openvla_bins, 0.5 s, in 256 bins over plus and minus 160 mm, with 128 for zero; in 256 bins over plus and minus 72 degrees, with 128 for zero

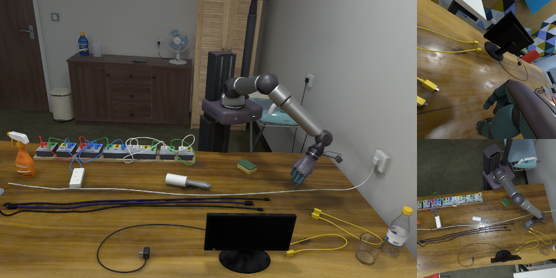R 408 207 1435, -23 80 55, -60 33 -73, 12, tips 15 27 124, 15 66 125, 7 43 75, -10 40 66, -21 39 59. Base. Camera 1647, 7 -90 -43

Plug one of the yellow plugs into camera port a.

127 126 129 128 128 128 32 128 128 128 128 128 128 128 128 128 128 128 128 128 128 128 156 134 128
